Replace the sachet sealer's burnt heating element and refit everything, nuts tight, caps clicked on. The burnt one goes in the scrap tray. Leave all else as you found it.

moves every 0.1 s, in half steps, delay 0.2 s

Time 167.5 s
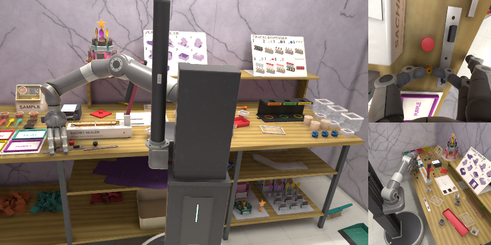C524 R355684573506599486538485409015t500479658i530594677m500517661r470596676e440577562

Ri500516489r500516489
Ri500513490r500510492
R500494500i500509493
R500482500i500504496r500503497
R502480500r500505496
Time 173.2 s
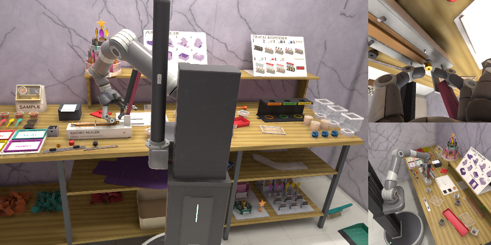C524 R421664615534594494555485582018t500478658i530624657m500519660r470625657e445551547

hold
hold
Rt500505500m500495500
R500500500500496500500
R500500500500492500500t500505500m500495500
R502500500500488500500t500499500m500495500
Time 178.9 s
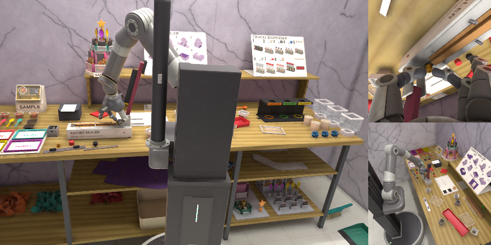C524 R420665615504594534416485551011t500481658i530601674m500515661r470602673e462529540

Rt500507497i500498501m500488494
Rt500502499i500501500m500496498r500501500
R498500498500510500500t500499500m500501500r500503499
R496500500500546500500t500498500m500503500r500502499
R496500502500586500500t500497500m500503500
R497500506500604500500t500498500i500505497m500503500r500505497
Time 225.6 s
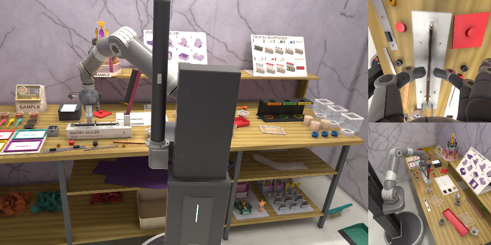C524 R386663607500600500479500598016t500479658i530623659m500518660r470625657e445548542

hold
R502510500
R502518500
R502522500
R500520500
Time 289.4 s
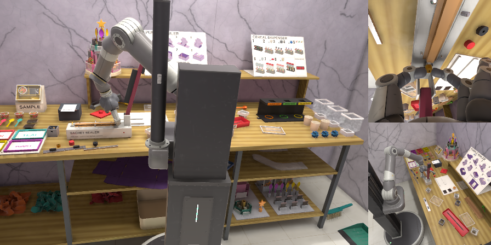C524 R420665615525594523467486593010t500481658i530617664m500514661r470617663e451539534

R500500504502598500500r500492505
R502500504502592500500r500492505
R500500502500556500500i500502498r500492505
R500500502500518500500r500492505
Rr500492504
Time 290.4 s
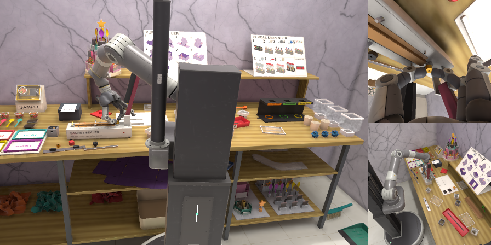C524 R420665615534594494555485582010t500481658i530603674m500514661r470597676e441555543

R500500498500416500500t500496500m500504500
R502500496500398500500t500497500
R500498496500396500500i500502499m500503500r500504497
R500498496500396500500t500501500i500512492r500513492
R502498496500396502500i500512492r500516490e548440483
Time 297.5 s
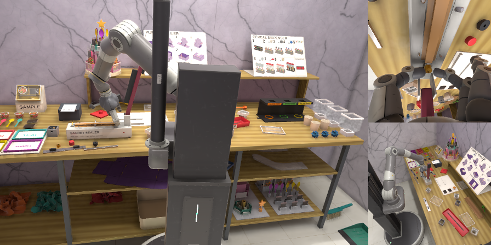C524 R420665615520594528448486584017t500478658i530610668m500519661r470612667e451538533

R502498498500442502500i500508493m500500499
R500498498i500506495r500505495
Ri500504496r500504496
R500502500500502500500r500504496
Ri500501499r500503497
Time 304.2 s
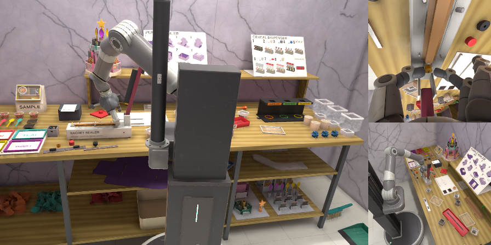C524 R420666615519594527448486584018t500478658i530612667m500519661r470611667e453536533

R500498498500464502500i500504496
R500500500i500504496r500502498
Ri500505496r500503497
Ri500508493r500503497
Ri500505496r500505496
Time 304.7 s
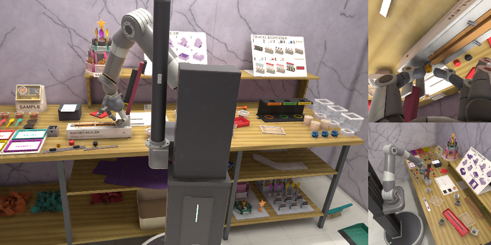C524 R420665614504594534416485552016t500479658i530619662m500519660r470620661e460530536

Rt500504500i500503497m500496500
R502500500500502500500t500505500m500495500
R502500502500504500500t500500499m500495500
R500500502500508500500t500499499m500495500
R498500502500516500500t500501499m500498499
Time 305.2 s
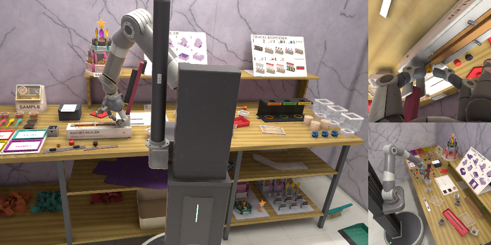C524 R420665614505594533416485553011t500481658i530625657m500515660r470622659e460530536

R498500502500548500500t500505498i500495504m500494496r500499500e464530480
R500500504500582500500t500509496i500493506m500489493r500495504
R498500504500596498500t500509495i500493506m500487492r500492506
R497500506500600498500t500510496i500492506m500486492r500494505
R498500504500600500500t500510495i500492506r500496503
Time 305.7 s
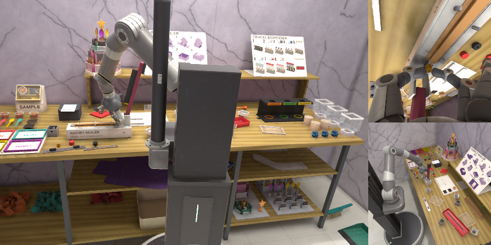C524 R420665615516594529441485580010t500481658i530621660m500514660r470618663e453537533

R499500506500600500500i500492505r500498501
R499502506500600500500i500492505m500485491
R499502506500592500500i500492505
R500502504500556500500i500492505r500502498
R500502502500520500500i500492505
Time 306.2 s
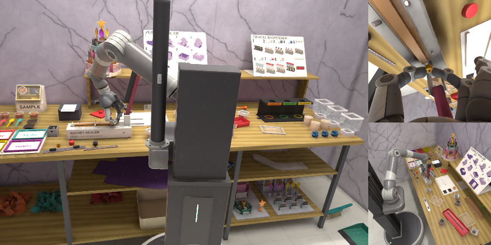C524 R420665615534594502533486593010t500482658i530609669m500515661r470606672e441553539

Ri500492504
hold
Rt500507496i500498501m500488493r500505497
Rt500502499i500502499m500496498r500502499
R500502502500492500500t500499500i500503499m500501500r500501500
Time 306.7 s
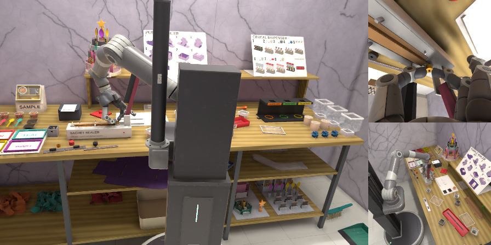C524 R420665615534594493556486582010t500482658i530597675m500515661r470602674e440556543

R500502502500456500500t500498500i500503499m500502500e501486474
R500500500500416500500t500496500m500504500
R502498496502398500500
R502498496502396502500t500499500i500507496m500503500r500506497
R500500496500396502500i500511493r500511493
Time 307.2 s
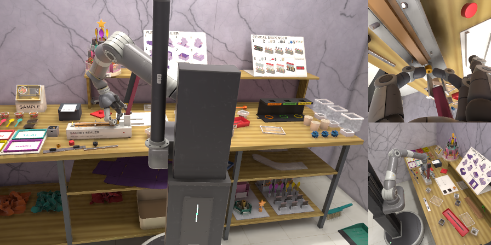C524 R420666615533594508516486598015t500479658i530601674m500517661r470602674e441553538

R501500494500396500500i500513491r500512492
R502498496502398500500i500513490r500511491
R502498496502406502500t500501500i500512491m500499500r500510492
R500498496500442502500i500509493r500509492
Ri500506496r500509493
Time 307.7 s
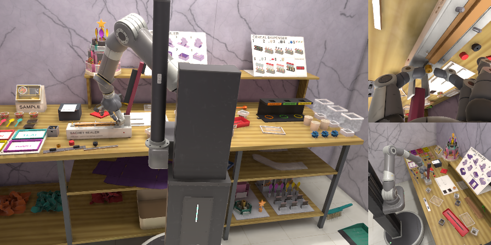C524 R420665615510594532426486566018t500478658i530616663m500519661r470614666e454535533

R498500500500498500500r500505496
Ri500501499r500505496
R502500502500502500500t500504500m500495500r500503497
R502500502500504500500t500505500m500494500
R502500502500506500500t500501500m500494499
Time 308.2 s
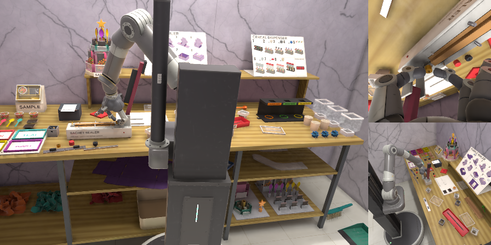C524 R420665614504594534416485552014t500480658i530622659m500517661r470623658e459530535

R500500502500508500500t500499500i500503497m500494500
R500500502500514500500t500503497i500502498m500493496r500502498
R500500502500540500500t500512493i500499500m500483489r500499500
R500502502500568500500t500519488i500496503m500474480r500496503
R500502504500580500500t500520488i500494505m500471478r500494505e449552484
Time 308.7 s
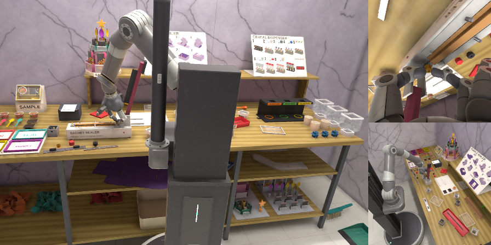C524 R420665614508594533422485561010t500480658i530621661m500513661r470621661e458531535

R500502504500582500500t500521488i500495504m500469477r500495504
R500502504500582498500i500496503r500496503
R502502504500576500500t500520487
R502502504500546500500i500497502m500468476r500497502
R502502502500516500500
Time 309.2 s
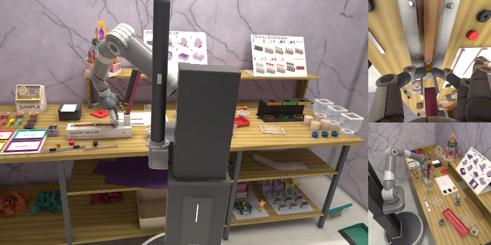C524 R420665615530594515493486599009t500482658i530611669m500514662r470611669e444547534

R500502500
Ri500499501r500499501
R500502500500504500500
R502502502500532500500
R502502504500560500500
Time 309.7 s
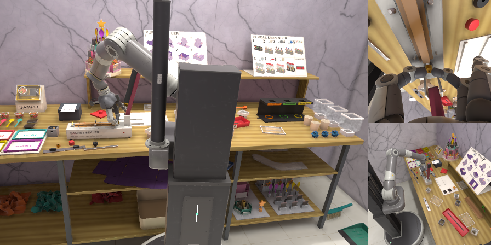C524 R420665615531594513501486599009t500482658i530609670m500514662r470609670e443548535

R502502504500574500500
R502502502500570500500
R502502502500544500500
hold
hold
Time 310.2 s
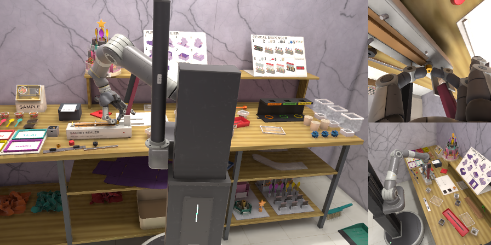C524 R420665615534594494553486584009t500482658i530606672m500514662r470606672e441556541

R500502500500500500500t500515491m500475483
R502502500500502500500t500505497i500501500m500490495r500501500
Rt500499500m500501500
R502502500500492500500t500498500m500502500
R500502500500454500500t500496500i500500501m500504500r500500501
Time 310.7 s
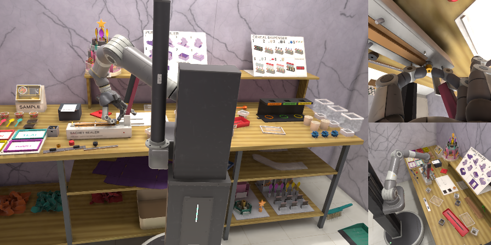C524 R420665615533594493556486581009t500481658i530606672m500514661r470606672e440556542

R500500498500414500500t500495500i500500501m500505500r500500501e509466457
R501498494502398500500i500499501m500504500r500499501
R501498494502396500500t500498500i500503498m500504500r500503498
R500500496502396500500t500501500i500511492m500501500r500511492
R502500496500398502500t500502500i500514490m500500499r500514490
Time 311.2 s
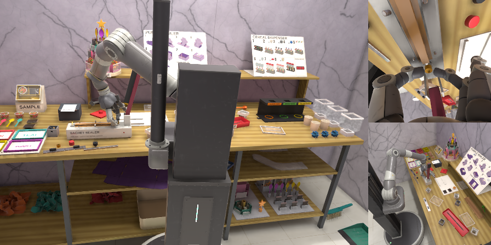C524 R420665615529594518485486598020t500476658i530606672m500519661r470606672e445546533

R501498494500398502500i500513490m500499499r500513490
R502498496502404500500t500502500i500509492r500509492
R500498498502442500500i500506495r500506495
R498498500500482502500
Ri500505496r500505496
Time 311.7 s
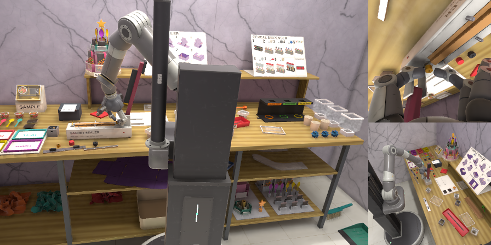C524 R420665614506594534417486555018t500478658i530621661m500519661r470621661e457532534

Ri500503497r500503497
hold
hold
R502500502500504500500t500505500m500494500
hold
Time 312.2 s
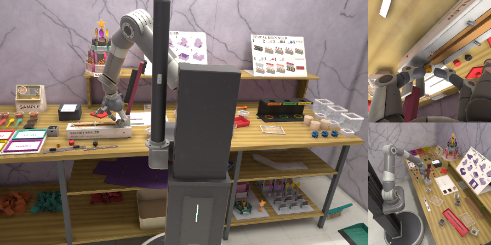C524 R420665614504594534416485552017t500479658i530625657m500519661r470625657e459531535

R502500500500506500500t500500499m500494499
R500500502500514500500t500499499m500494499
R498500504500542498500t500503498i500499501m500494497r500499501
R498500502500568498500t500511494i500494505m500484490r500494505
R498502502500580500500t500518489i500493506m500474481r500493506
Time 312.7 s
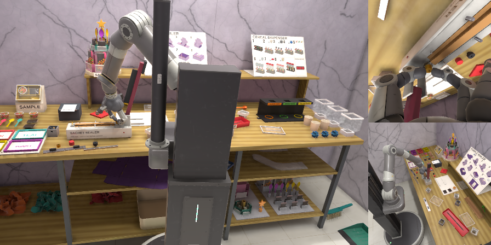C524 R420665615510594532427485566010t500480658i530625657m500514661r470625657e456534533

R498502502500582500500t500520487i500492506m500470477r500492506
R498502502500582500500t500521487i500492506r500492506
R498502502500576500500i500492506m500469477r500492506e463552510
R498502502500546500500i500492505r500492505
R498502502502516500500i500492505r500492505
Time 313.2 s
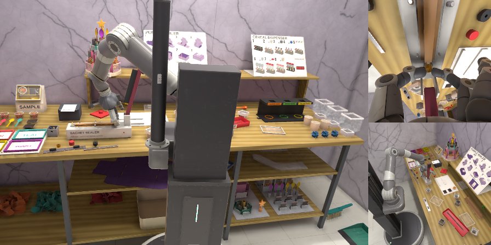C524 R420665615530594515493486599010t500481658i530613666m500514661r470613666e444547534

Ri500492505r500492505
Ri500492505r500492505
R498502500500506500500i500492505r500492504
R498502502500534500500i500493503r500493503
R498502504500560500500r500495502
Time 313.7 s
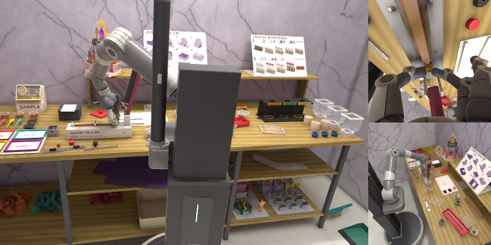C524 R420665615531594513500486599010t500481658i530602673m500514661r470602673e443549534

R498502504500546500500i500497501r500496502
R498502502
hold
hold
R500502502t500511494m500482489
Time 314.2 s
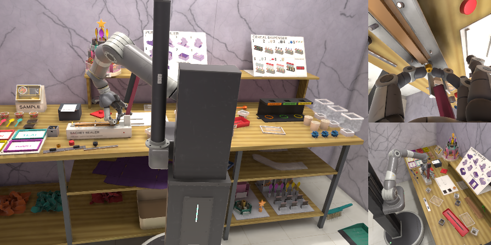C524 R420665615534594503530486594010t500481659i530596676m500514661r470594676e441554538

Rt500501500m500499500r500501500
Rt500498500m500501500
Rt500497500m500503500
R500502502t500496500m500505500
Rt500493500i500508496m500508500r500508496
Rt500496499i500518490m500506499r500516491
Rt500499499i500520488m500503499r500517490
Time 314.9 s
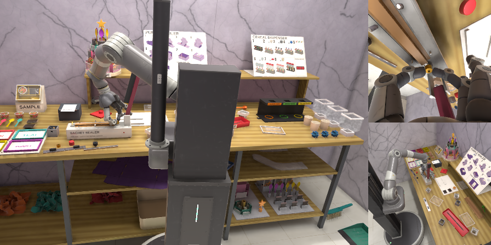C524 R420665615534594503530486594015t500478659i530596676m500517661r470595676e441554538

Ri500517488r500516489
Ri500512491r500514490
R500494500t500501500i500508494r500510492
R500482500i500504496r500506495
R494470497498492502500r500503497
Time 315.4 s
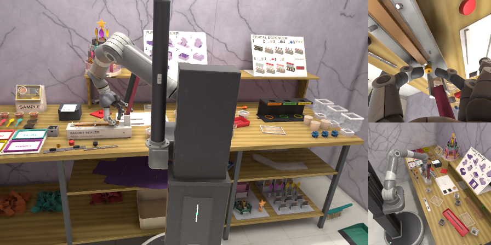C524 R420665615534594503530486594023t500475658i530620661m500522661r470618663e441554538

R485462494492478501500i500502498
R471470493484460500500
R457486491478442502500
R449498488474430503500
R447500488473428505500
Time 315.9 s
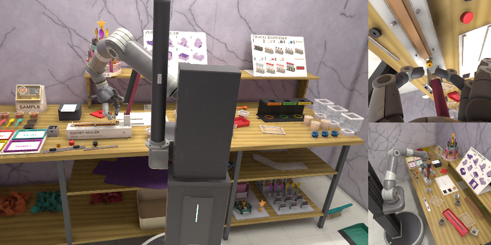C524 R417658614533594503513492599023t500476658i530622660m500522661r470624657e444549539

R449502488475428505500
R449502488475428505500e502510522
R449500488475428505500e498514522
R449500488477428506500
R449502488477428508500
